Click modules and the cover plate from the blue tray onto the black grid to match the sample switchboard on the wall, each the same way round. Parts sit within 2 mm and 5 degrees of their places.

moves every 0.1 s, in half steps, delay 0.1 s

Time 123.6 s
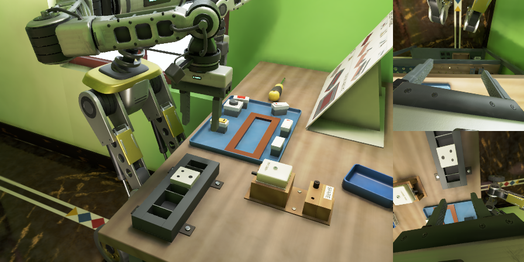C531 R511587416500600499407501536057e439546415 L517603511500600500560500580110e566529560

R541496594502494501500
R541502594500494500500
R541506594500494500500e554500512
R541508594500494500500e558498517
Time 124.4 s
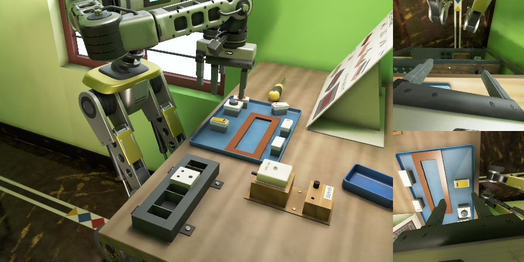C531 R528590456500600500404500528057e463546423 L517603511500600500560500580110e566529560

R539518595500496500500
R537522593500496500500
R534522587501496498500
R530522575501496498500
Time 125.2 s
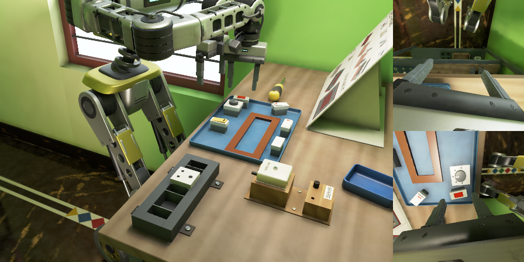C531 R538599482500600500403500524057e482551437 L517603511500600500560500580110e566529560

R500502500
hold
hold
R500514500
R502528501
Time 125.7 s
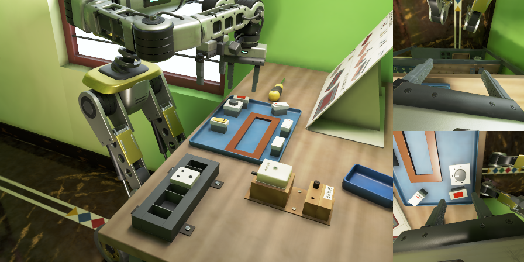C531 R538600482500600500403500524057e482552437 L517603511500600500560500580110e566529560

R502534501
R500532500e498506499
R500524500500498500500e498502499
R500516500e498504499
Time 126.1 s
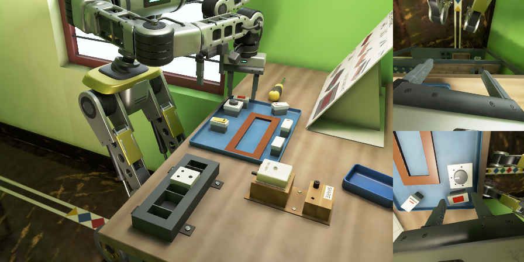C531 R539607482500600500403500524057e482554437 L517603511500600500560500580110e566529560

Re501508503
R500504500
hold
hold
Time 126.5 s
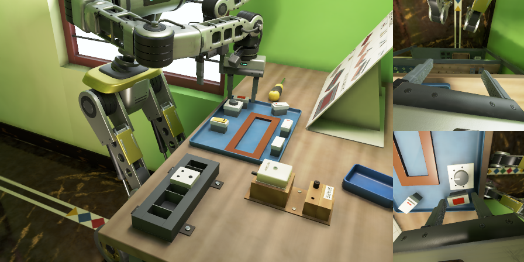C531 R539608482500600500403500523057e482555437 L517603511500600500560500580110e566529560

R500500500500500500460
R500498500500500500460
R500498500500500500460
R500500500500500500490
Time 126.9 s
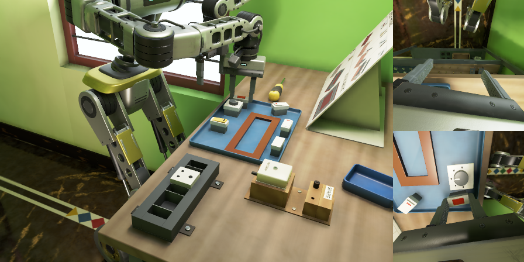C531 R539608482500600500403500523043e482555437 L517603511500600500560500580110e566529560

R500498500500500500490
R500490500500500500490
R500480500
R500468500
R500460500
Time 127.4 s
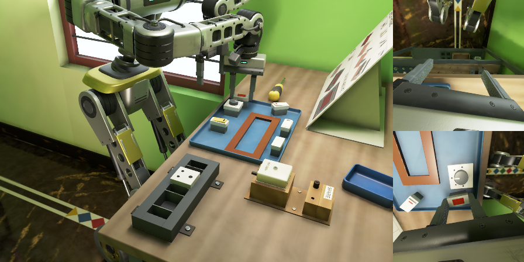C531 R539605482500600500403500523043e482553437 L517603511500600500560500580110e566529560

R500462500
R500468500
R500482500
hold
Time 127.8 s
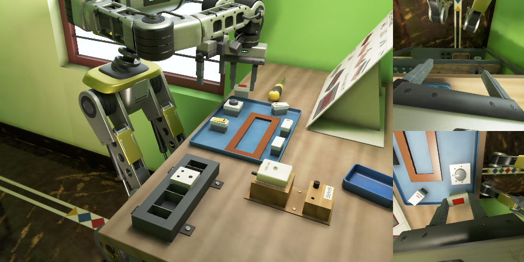C531 R539597482500600500403500524044e482550437 L517603511500600500560500580110e566529560

hold
R495488485
R489474469
R483466446500504500500
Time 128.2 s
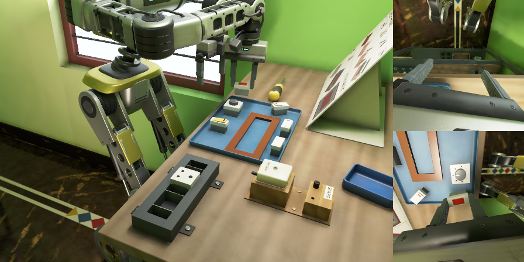C531 R538596480500600500403500523043e480549435 L517603511500600500560500580110e566529560

R476470427
R473478410500506500500e447484456
R470486404500508500500
R469494401499508502500
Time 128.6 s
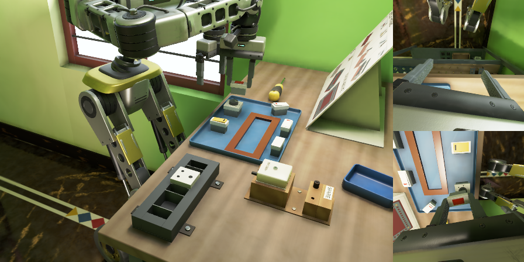C531 R532590461501600500404500528043e469546426 L517603511500600500560500580110e566529560

R470500399499506502500
R470504399500506500500
R468506400500508500500
R464508402500508500500
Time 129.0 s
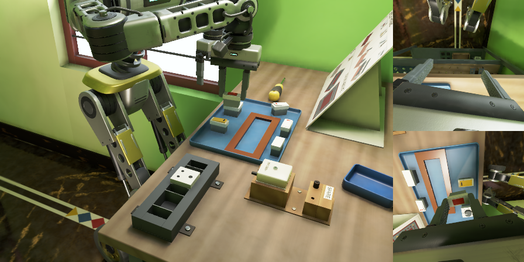C531 R526590442500600500405500532043e457547420 L517603511500600500560500580110e566529560

R459508406499508502500
R453508407499508502500e440498482
R450506408500506500500e441496485
R454506406498506499500e450498489
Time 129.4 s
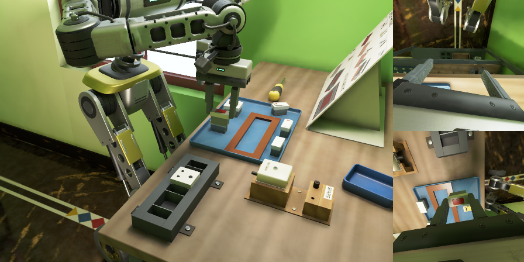C531 R517592422500600500407499537043e445547416 L517603511500600500560500580110e566529560

R460508407498506499500e459500493
R465510418500506500500
R471512431500504500500
R481522456
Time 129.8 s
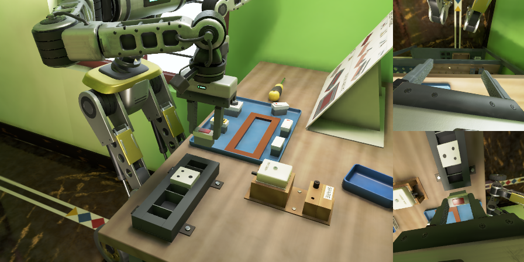C531 R508594402500600500409500541043e438548415 L517603511500600500560500580110e566529560

R492526480
R499518494
hold
hold
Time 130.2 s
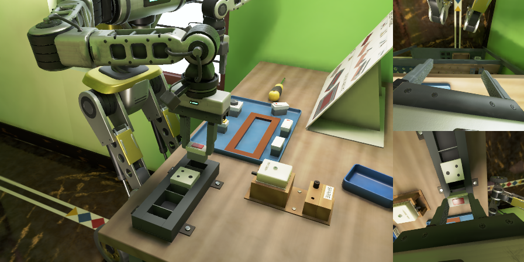C531 R507598399500600500409500541043e437549415 L517603511500600500560500580110e566529560

hold
hold
R500508500
R500516500
R499516502
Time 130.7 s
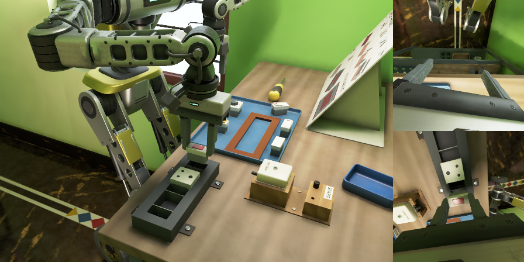C531 R507599399500600500409500541043e437550415 L517603511500600500560500580110e566529560

R499512502
R500512500
R501512498
R500514500
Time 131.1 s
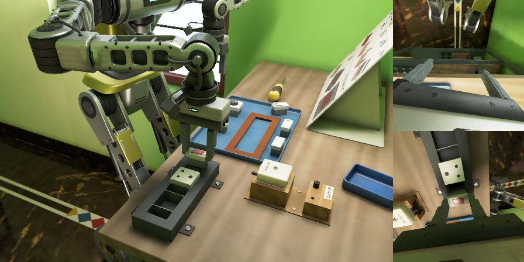C531 R507602399500600500409500541043e437551415 L517603511500600500560500580110e566529560

R500518500
R500520500
R500520500
R500520500
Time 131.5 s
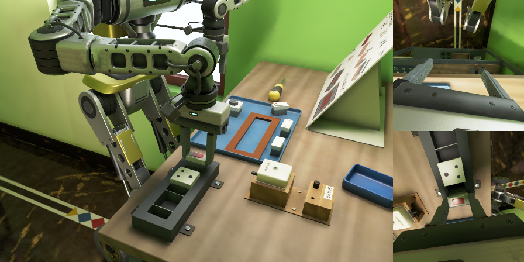C531 R507604399500600500409501541043e437552415 L517603511500600500560500580110e566529560

hold
hold
R500520500
R500530500
R500538500
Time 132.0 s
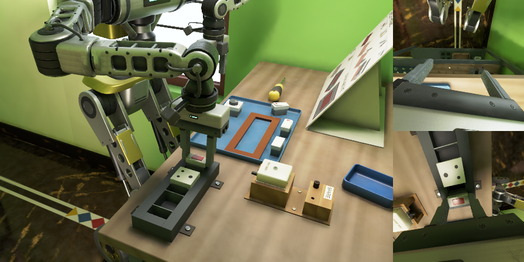C531 R507605399501600499409501541043e437552415 L517603511500600500560500580110e566529560

R500542500
R500542500
R500538500
R500522500
